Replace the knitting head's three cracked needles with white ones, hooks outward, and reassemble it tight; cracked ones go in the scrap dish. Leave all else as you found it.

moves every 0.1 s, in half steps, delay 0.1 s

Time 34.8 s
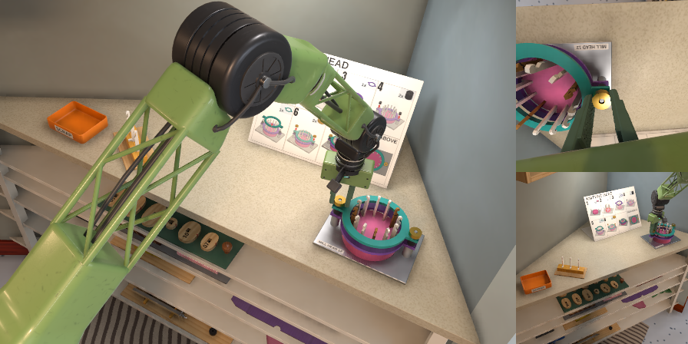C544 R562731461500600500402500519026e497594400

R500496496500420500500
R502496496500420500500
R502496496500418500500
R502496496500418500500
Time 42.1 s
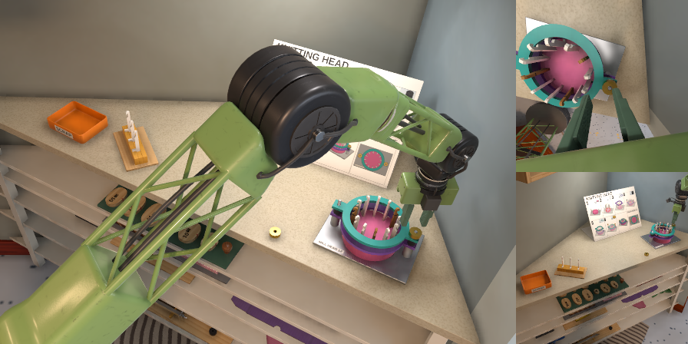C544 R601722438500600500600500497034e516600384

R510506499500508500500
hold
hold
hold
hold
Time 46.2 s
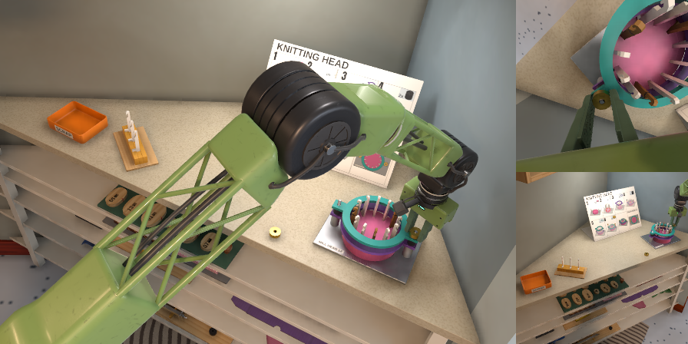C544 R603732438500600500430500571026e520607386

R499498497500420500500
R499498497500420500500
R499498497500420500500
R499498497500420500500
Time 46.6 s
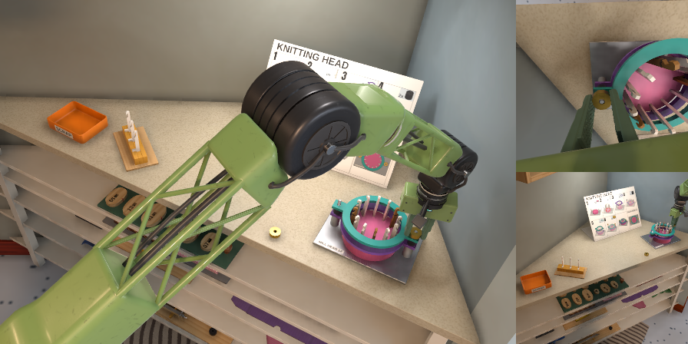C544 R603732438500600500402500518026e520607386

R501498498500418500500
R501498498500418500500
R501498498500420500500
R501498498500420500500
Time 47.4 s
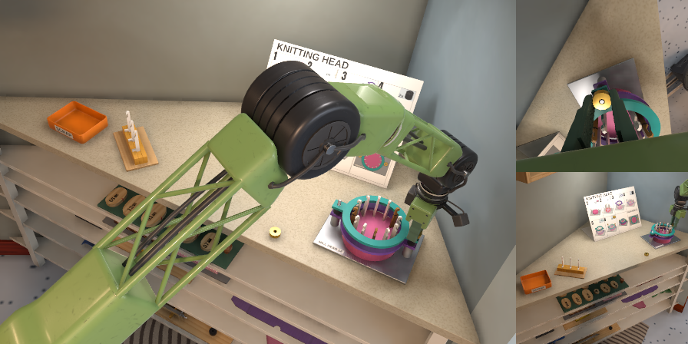C544 R603732438500600500449500414026e520607386

R501498498500418500500
R501498498500420500500
R501498498500420500500
R501498498500434500500
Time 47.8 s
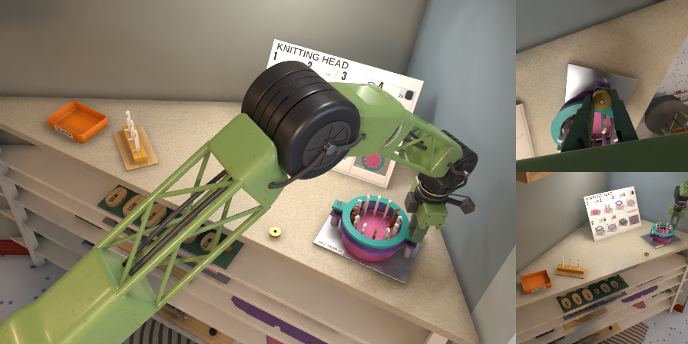C544 R603732438500600500507500400026e520607386

R501498498500466500500
hold
hold
R501498498500502500510
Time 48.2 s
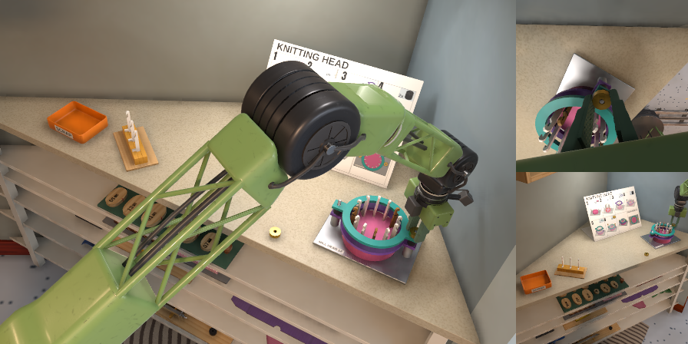C544 R603732438500600500530500405026e520607386

R501498498500502500508
hold
R500500500500500500500
R500500500500504500500
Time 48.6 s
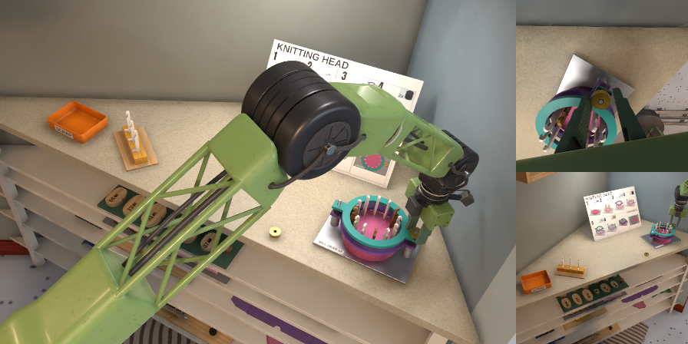C544 R603732438500600500529500404036e520607386

R500500500500530500500
R500500500500562500500
R500500500500576500500
R500500500500580500500
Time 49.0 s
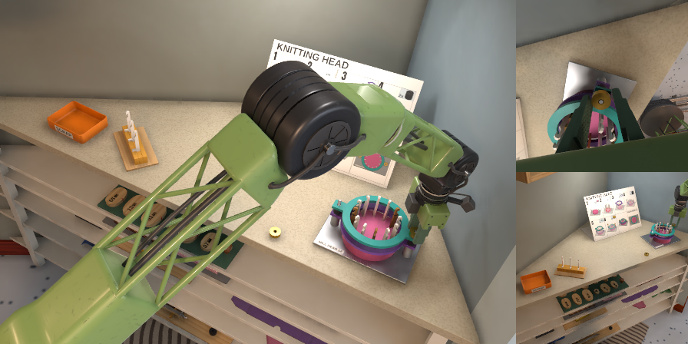C544 R603732438500600500499500400034e520607386

R500502500500580500500
R500500500500580500500
R500500500500580500500
R500500500500580500500
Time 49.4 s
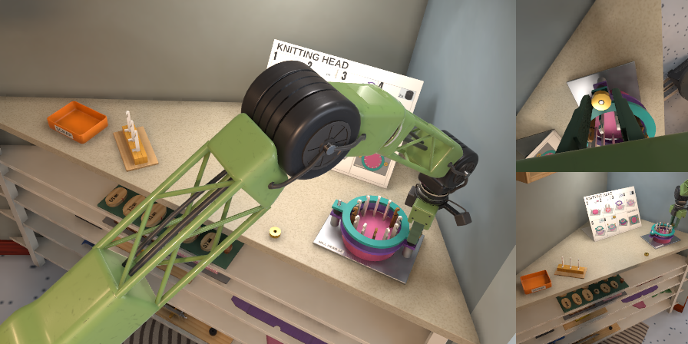C544 R603732438500600500443500418034e520607386

R499500502500580500500
R499500502500580500500
R500500500500580500500
R501500498500580500500
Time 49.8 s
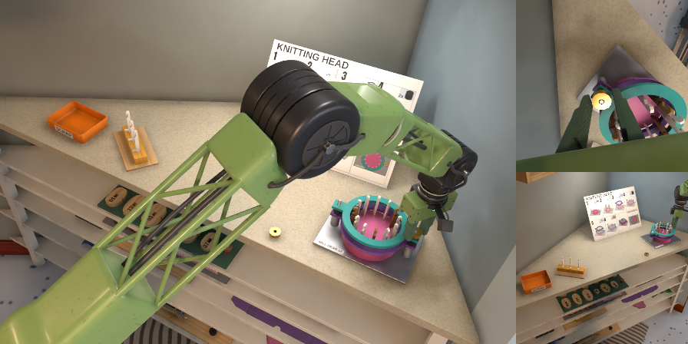C544 R603732438500600500406500465034e520607386

R500500500500580500500
R500500500500580500500
R500500500500580500500
R500500500500580500500
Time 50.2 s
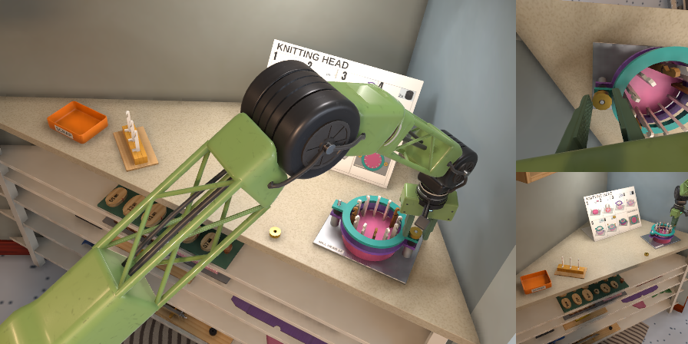C544 R603732438500600500403501525034e520607386

R500500500502578501500
R500500500502578501500
R500500500500580500500
R500500500500580500500
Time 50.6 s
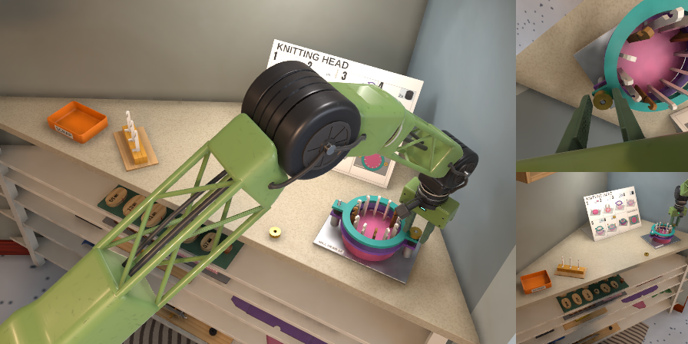C544 R603732438500600500434500575034e520607386

R500500500500580500500
R500500500500580500500
R499500502500580500500
R500500500500580500500
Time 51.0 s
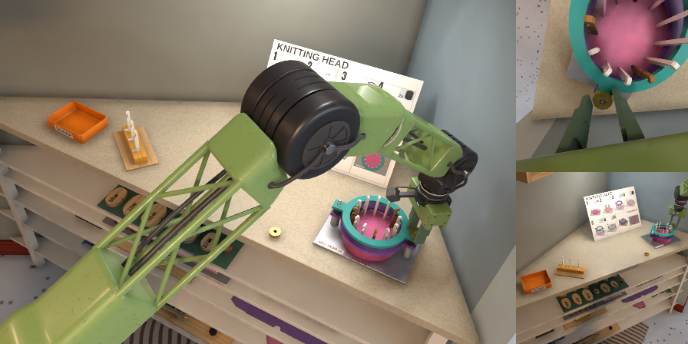C544 R603732438500600500489500599034e520607386

R500500500500580500500
R500500500500580500500
R500500500500580500500
R500500500500580500500
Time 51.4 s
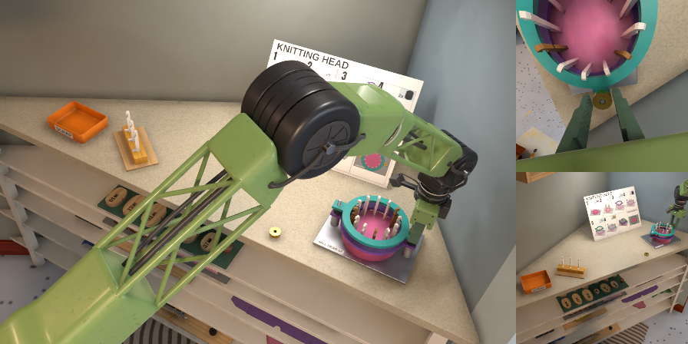C544 R603732438500600500547500588034e520607386

R500500500500580500500
R500500500500580500500
R500500500500580500500
R500500500500580500500
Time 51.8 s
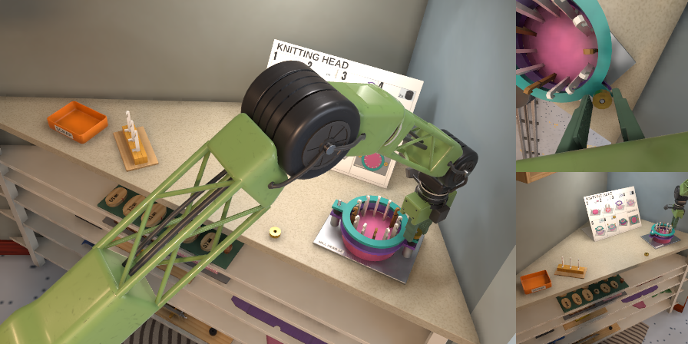C544 R603732438500600500589500546034e520607386

R500500500500580500500
R500500500501578498500
R500500500501578498500
R500500500500580500500
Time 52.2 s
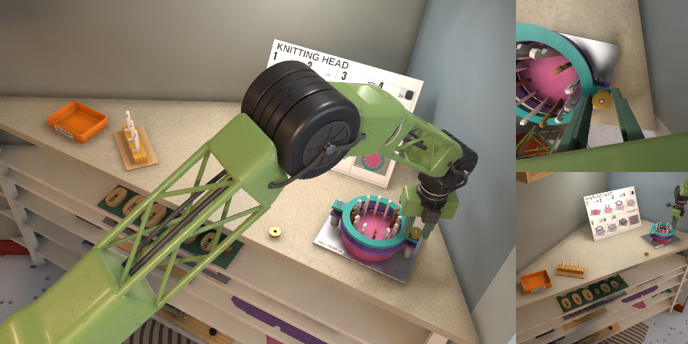C544 R603732438501600500599499487034e520607386

R502500501500562500481
R500500500500530500500
hold
hold
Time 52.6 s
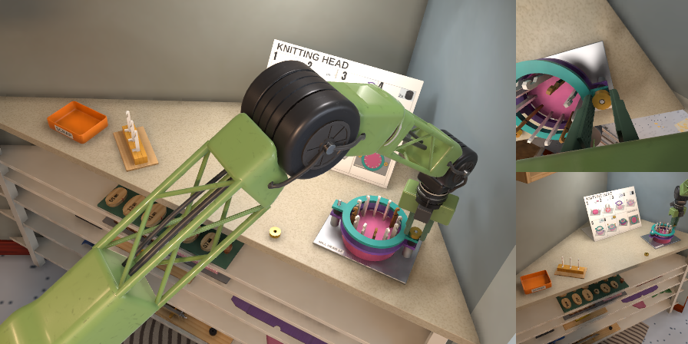C544 R603732438500600500588500453026e520607386

hold
hold
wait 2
R500498500500466500500
R500498500500434500500
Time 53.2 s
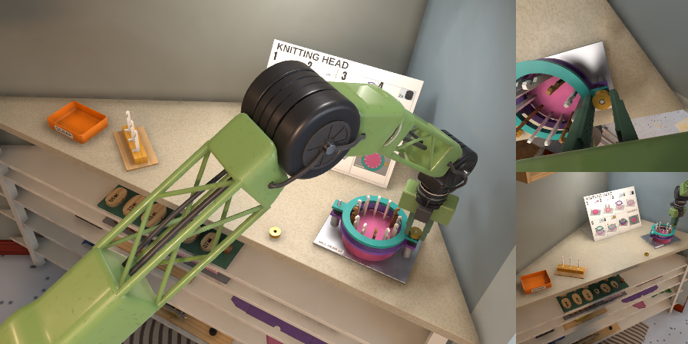C544 R603732438500600500588500453026e520607386

R501498498500422500500
R501498498500420500500
R501498498500420500500
R500498500500420500500
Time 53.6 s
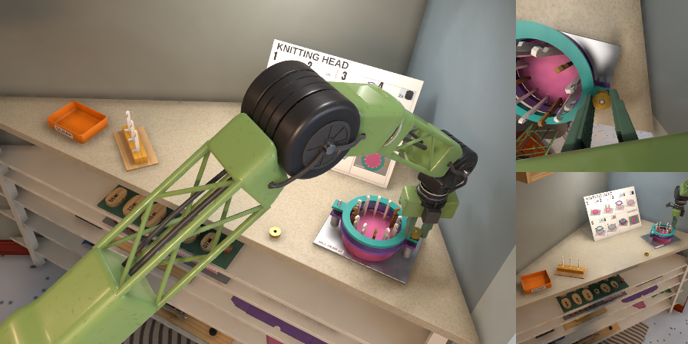C544 R603732438500600500600500506026e520607386

R500498500500420500500
R500498500500420500500
R501498498500420500500
R501498498500420500500
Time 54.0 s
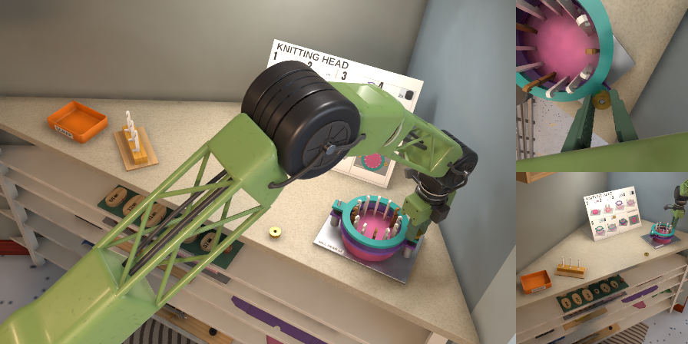C544 R603732438500600500579500561026e520607386

R501498498500420500500
R500498500500420500500
R500498500500420500500
R501498498500420500500
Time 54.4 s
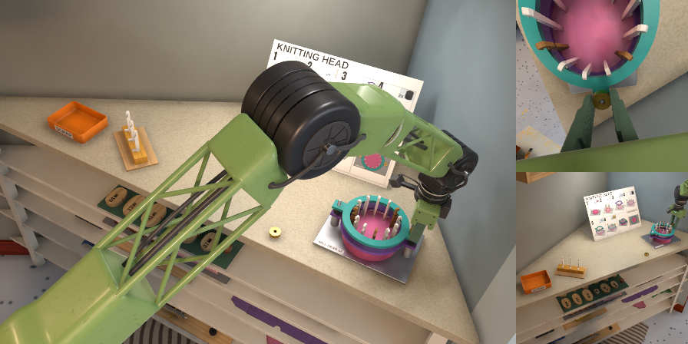C544 R603732438500600500530500595026e520607386

R501498498500420500500
R501498498498420499500
R501498498498420499500
R501498498500420500500
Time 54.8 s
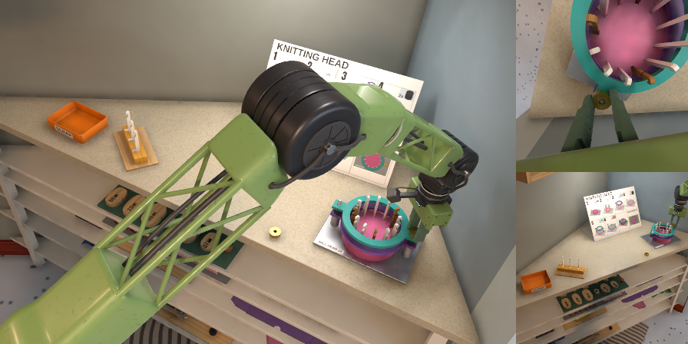C544 R603732438500600500470500596026e520607386

R501498498500420500500
R501498498498420499500
R501498498500420500500
R501498498500420500500
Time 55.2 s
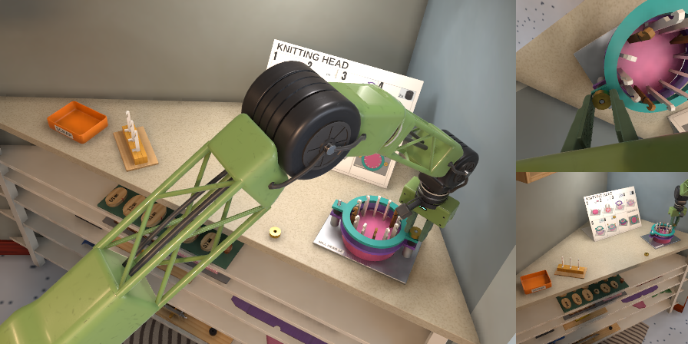C544 R603732438500600500421500562026e520607386

R501498498501420498500
R501498498501420498500
R501498498500420500500
R501498498498420499500
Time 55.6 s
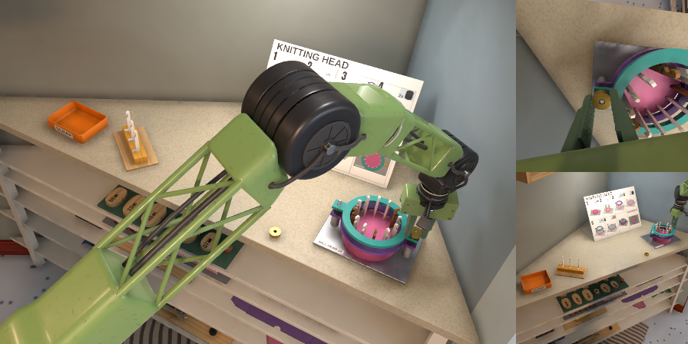C544 R603732438500600500400500506026e520607386

R501498498498418499500
R501498498498418499500
R501498498501420498500
R501498498501420498500
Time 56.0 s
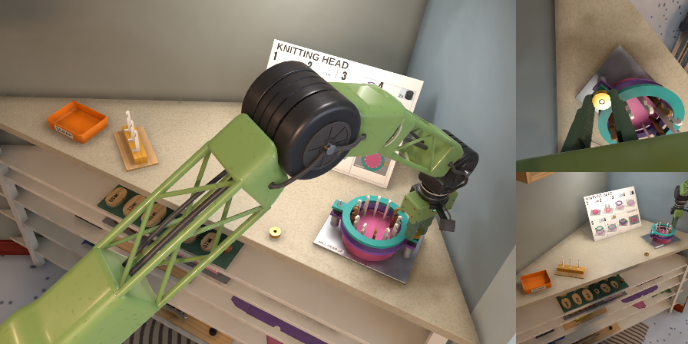C544 R603732438500600500415500448026e520607386

R501498498499420497500
R501498498499420497500
R501498498500420500500
R501498498500420500500
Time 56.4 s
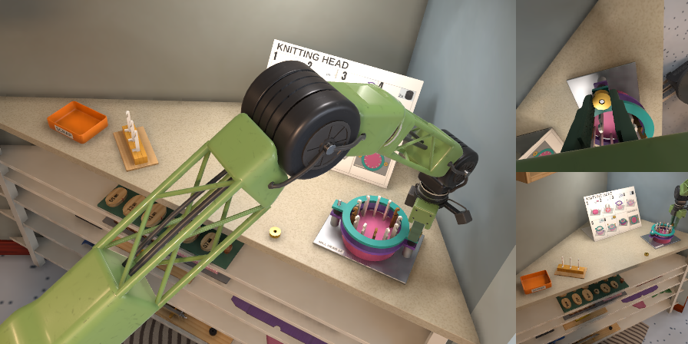C544 R603732438500600500459500409026e520607386

R501498498500420500500
R501498498500420500500
R501498498500442500500
R501498498500474500500
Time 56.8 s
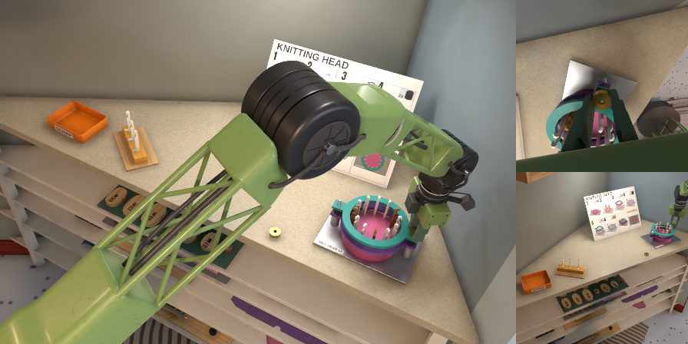C544 R603732438500600500518500402026e520607386

hold
hold
R501498498500500500510
R501498498500500500508
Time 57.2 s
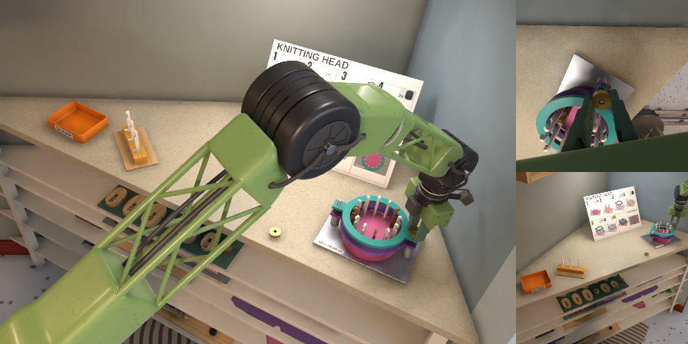C544 R603732438500600500530500404026e520607386

R500500500
hold
R500500500500508500500
R500500500500538500500
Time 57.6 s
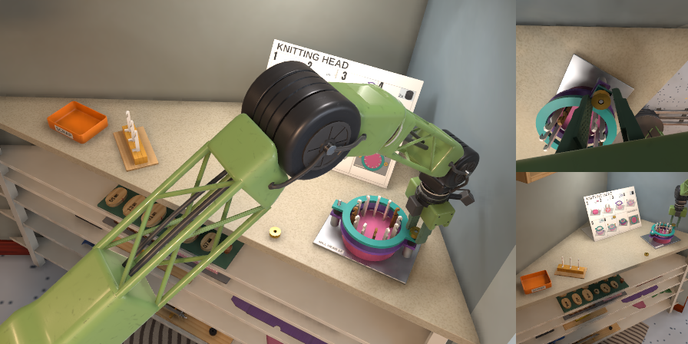C544 R603731438500600500530500404034e520607386

R500500500500566500500
R500500500500578500500
R500500500500580500500
R500500500500580500500
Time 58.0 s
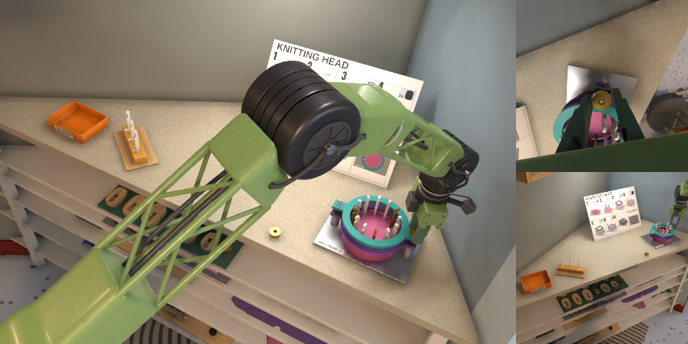C544 R603731438500600500489500401034e520607386

R500500500500580500500
R500500500500580500500
R500500500500580500500
R500500500500580500500
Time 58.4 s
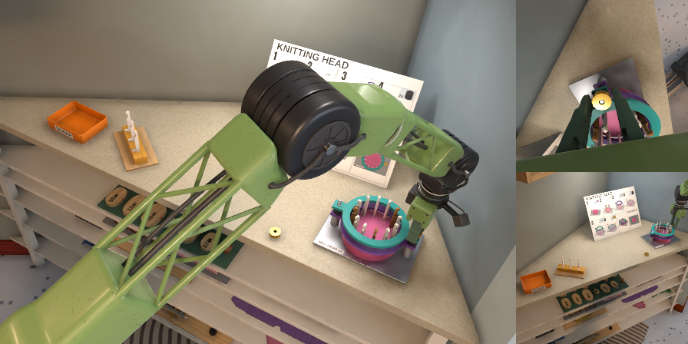C544 R603731438500600500434500425034e520607386

R500500500500580500500
R500500500500580500500
R500500500500580500500
R500500500500580500500
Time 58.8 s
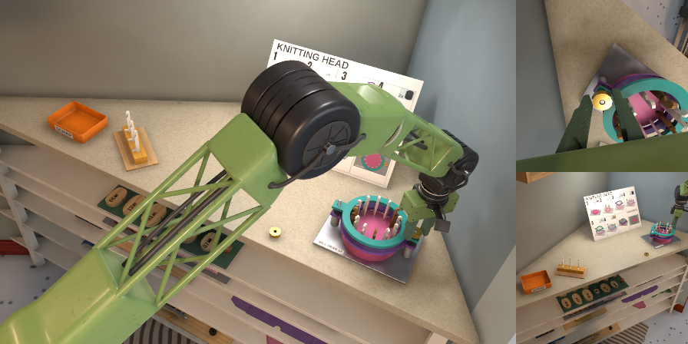C544 R603731438500600500403500476034e520607386

R499500502500580500500
R499500502500578500500
R500500500500578500500
R501500498500580500500
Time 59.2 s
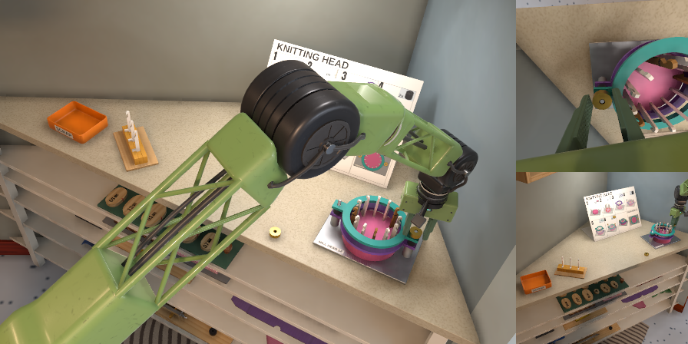C544 R603731438501600500406501535034e520607386

R500500500500580500500
R500500500502580501500
R500500500502580501500
R500500500500580500500
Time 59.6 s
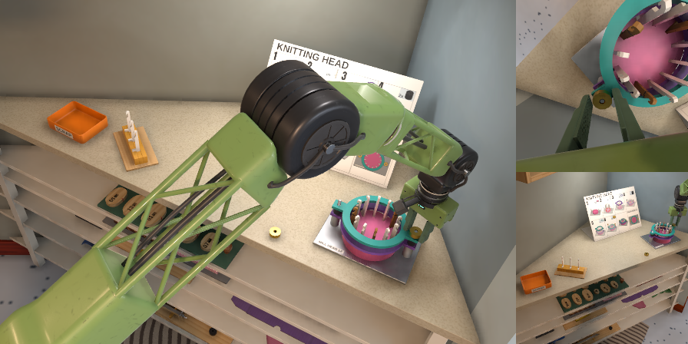C544 R603731438500600500442500582034e520607386

R499500502500580500500
R500500500500580500500
R501500498500580500500
R500500500500580500500
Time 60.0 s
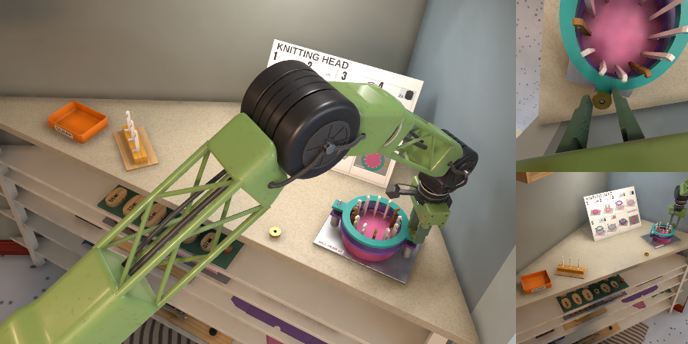C544 R603731438500600500499500600034e520607386

R500500500500580500500
R500500500500580500500
R500500500500580500500
R500502500500580500500
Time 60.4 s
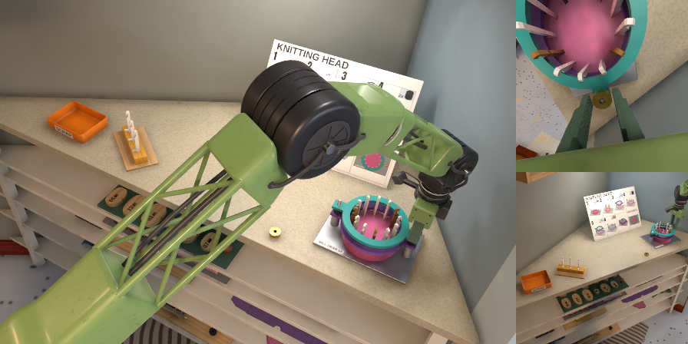C544 R603731438500600500556500583034e520607386

R500500500500580500500
R500500500500580500500
R500500500500578500500
R500500500500578500500
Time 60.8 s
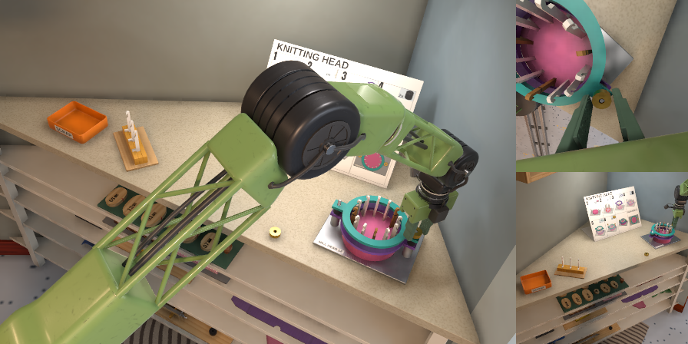C544 R603731438500600500593500536034e520607386

R500500500500580500500
R500500500501580498500
R500500500501580498481
R500500500500556500500
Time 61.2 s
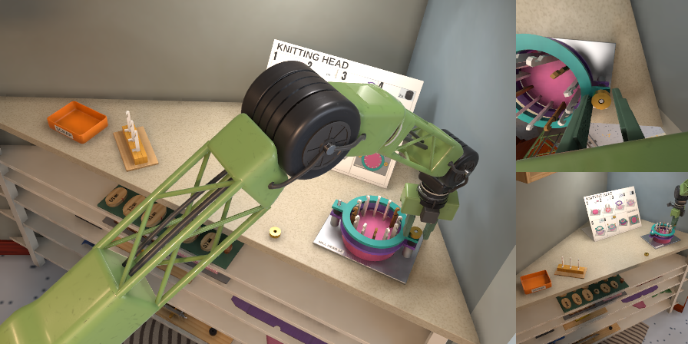C544 R603732438500600500597500477034e520607386

R500500500500524500500
hold
hold
hold
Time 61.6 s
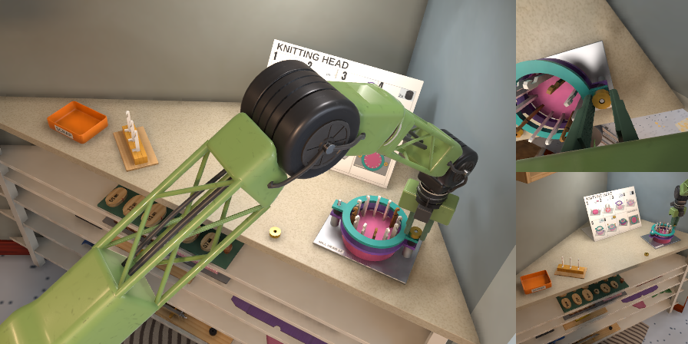C544 R603731438500600500588500453026e520607386

R500500500500466500500
R500500500500432500500
R500500500500420500500
R500500500500420500500
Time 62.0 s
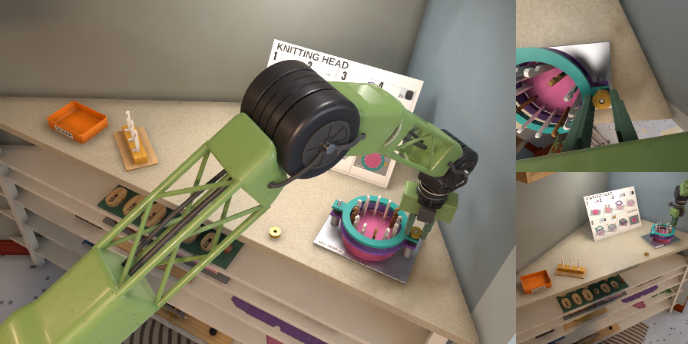C544 R603731438500600500597500476026e520607386

R500500500500420500500
R500500500500420500500
R500500500500420500500
R500500500500420500500
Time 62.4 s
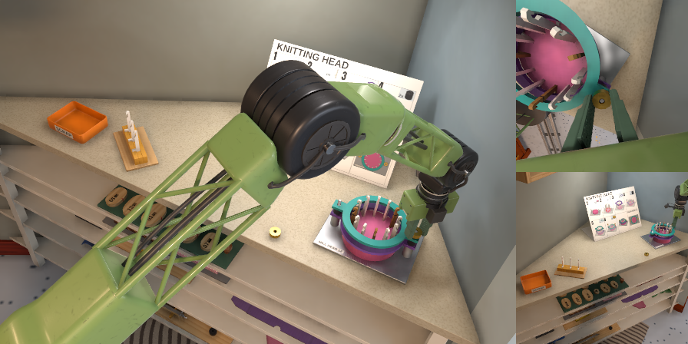C544 R603731438500600500594500535026e520607386

R500500500500420500500
R500500500500420500500
R500500500500420500500
R500500500500420500500
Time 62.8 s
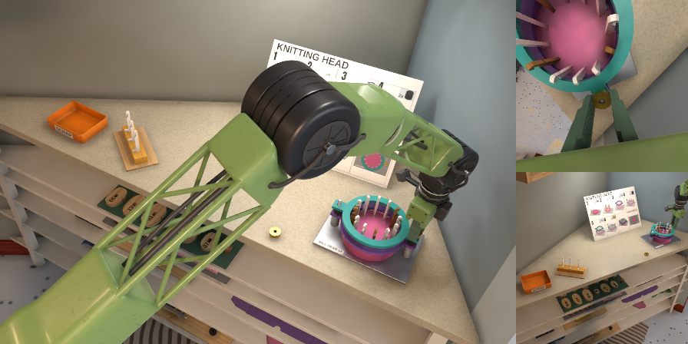C544 R603731438500600500557500582026e520607386

R498500499500420500500
R498500499500420500500
R498500499500420500500
R498500499500420500500
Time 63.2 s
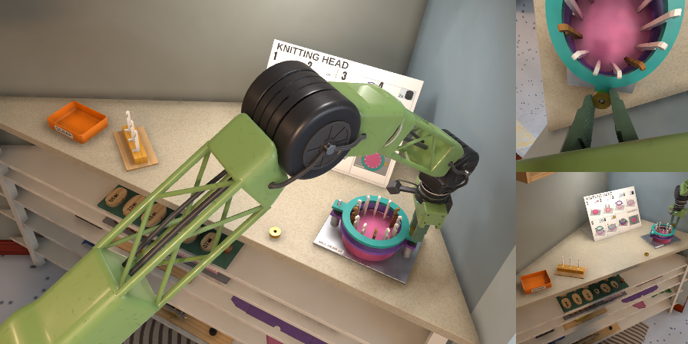C544 R603731438500600500500500600026e520607386

R498500499500420500500
R499500497500420500500
R499500497500420500500
R499500497500420500500
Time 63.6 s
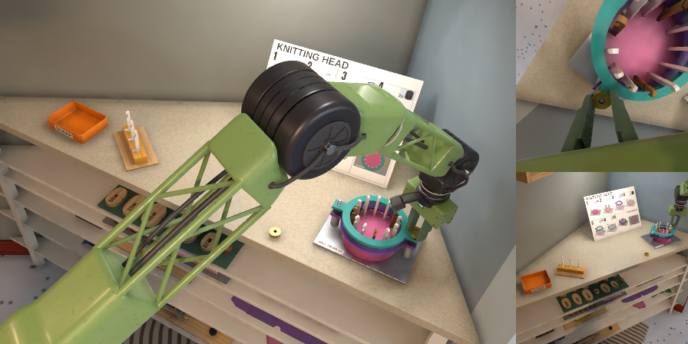C544 R603731438500600500443500582026e520607386

R499500497500420500500
R499500497498420499500
R499500497500420500500
R499500497500420500500
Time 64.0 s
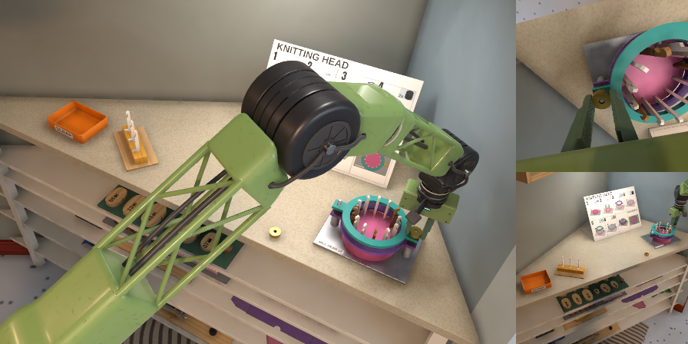C544 R603731438500600500407500536026e520607386

R499500497499420497500
R501500498500420500500
R501500498500420500500
R502500496501420498500
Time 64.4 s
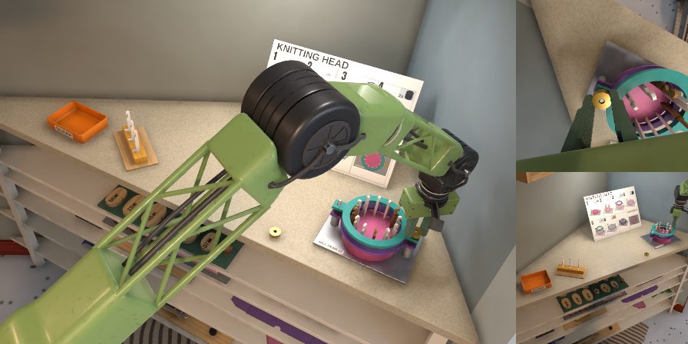C544 R603731438500600500403500476026e520607386

R502500496501420498500
R501500498500420500500
R501500498500420500500
R501500498501420498500
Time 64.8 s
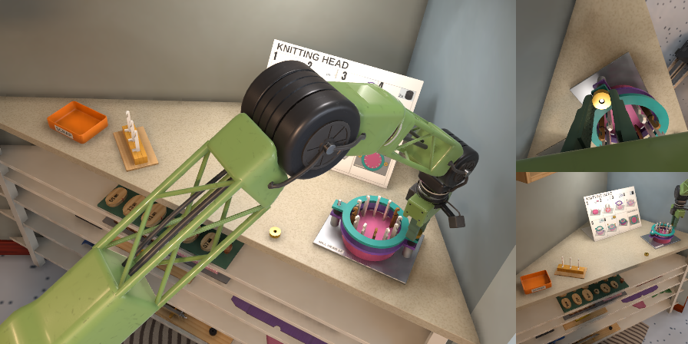C544 R603731438499600500434500425026e520607386

R502500496501420498500
R501500498501420498500
R503500499501420498500
R503500499500420500500
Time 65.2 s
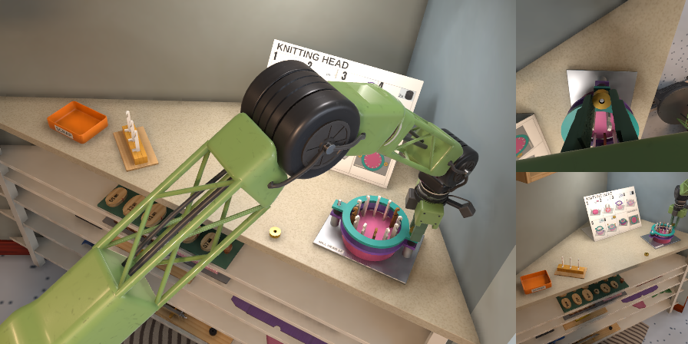C544 R603731438500600500488500401026e520607386

R503500499500440500500
R503500499501474498500
hold
hold
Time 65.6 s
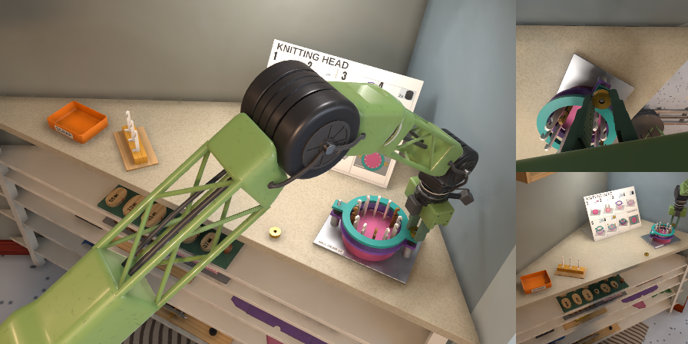C544 R603731438500600500529500404026e520607386

R503500499500500500510
R503500499500500500508
hold
hold
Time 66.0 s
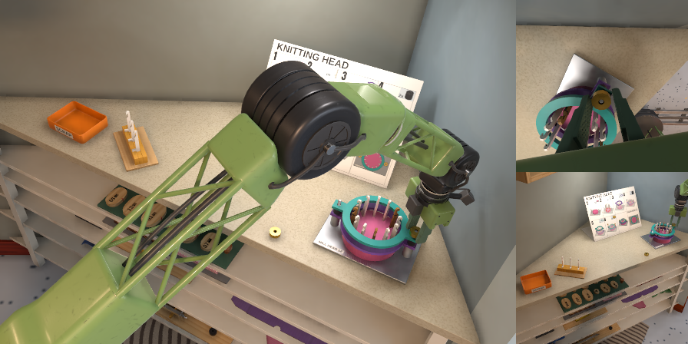C544 R603731438500600500530500405034e520607386

R500500500501508498500
R500500500500538500500
R500498500500568500500
R500500500500580500500
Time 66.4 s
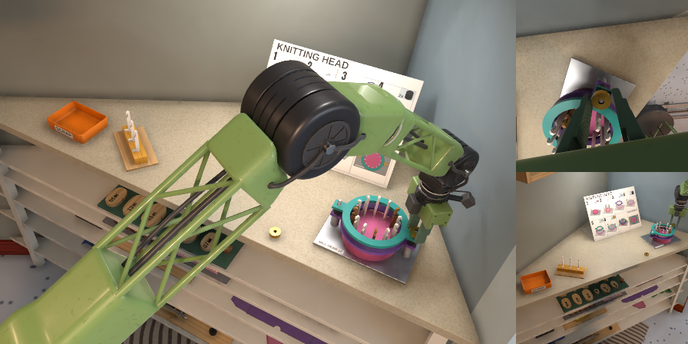C544 R603731438500600500511500401034e520607386

R498500499500580500500
R500500500500580500500
R500500500500582500500
R500500500500582500500
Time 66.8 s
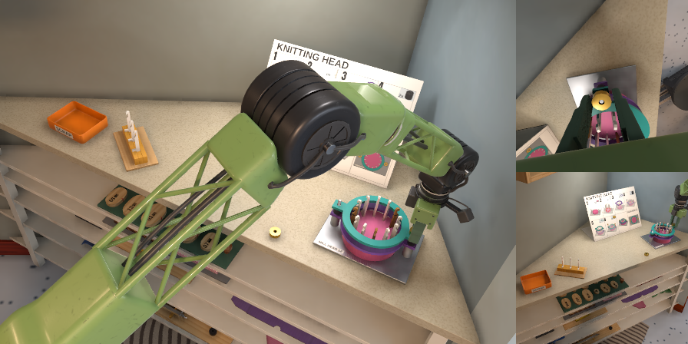C544 R603731438500600500452500412034e520607386

R500502500500580500500
R500500500500580500500
R500498500500580500500
R500500500500580500500
